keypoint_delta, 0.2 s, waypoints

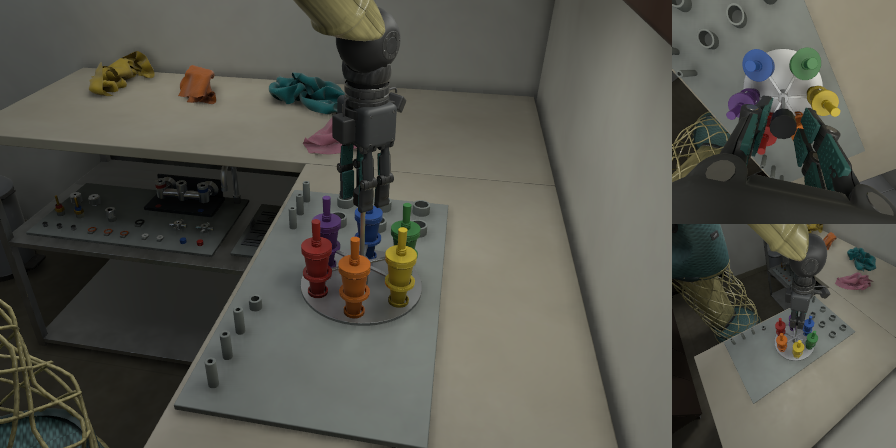R 43 433 795, 0 100 -1, 51 -1 -86, 40. Camera 627, 0 53 85, 100 0 0

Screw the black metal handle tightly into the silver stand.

R500500501482501482520501518
